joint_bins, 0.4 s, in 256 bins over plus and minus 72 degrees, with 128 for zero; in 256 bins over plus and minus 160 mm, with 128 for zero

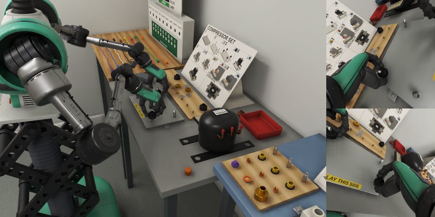R joints 33 39 -57 127 8 -96 70, 413 -107 856, 0 -5 -100, 98 -17 1, 26, tips 15 25 124, 24 64 125, 7 67 125, -10 43 56, -22 42 51. L joints 50 44 -62 102 48 -54 18, 511 99 829, 0 0 -100, -81 58 1, 35, tips 16 -21 125, 24 -71 125, 7 -70 125, -10 -43 56, -22 -42 51. Torso joints 276. Base. Camera 127 -993 1485, 30 78 -55, 93 -36 -1

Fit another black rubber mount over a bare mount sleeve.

128 130 126 130 128 128 130 29 128 128 128 128 128 128 128 128 128 128 128 128 128 128 128 134 129 133 131 131 118 133 120 127 129 128 128 126 128 127 126 128 128 129 135 128 130 133 128 128 128 128
